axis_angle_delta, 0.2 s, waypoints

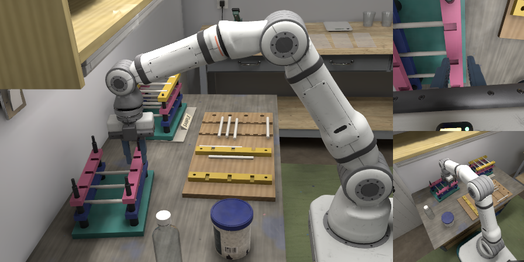R 629 8 141, 0 1 -100, -98 -18 0, 28. Base. Camera 307 855 706, 16 -86 -49, -99 -15 -6

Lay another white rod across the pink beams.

position: -1.2 -3.0 0.1; rotation: -0.07 -0.04 1.00 6.5; gripper: 2.2
base: 0.0 0.0 0.0
